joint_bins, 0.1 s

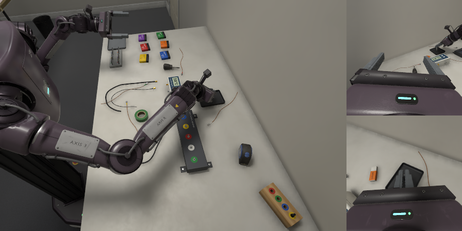R joints 57 30 -58 70 -29 -26 -110, 765 -116 59, 77 28 -58, 34 -94 -1, 5. L joints -17 33 35 139 -44 -13 -142, 501 273 267, 93 -36 -7, -36 -84 -40, 110. Torso joints 647. Base. Camera 346 -647 709, 23 58 -78, 91 -41 -3

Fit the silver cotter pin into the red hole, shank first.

131 132 132 134 121 123 134 0 128 128 128 128 128 128 128 255 128 128 128 128
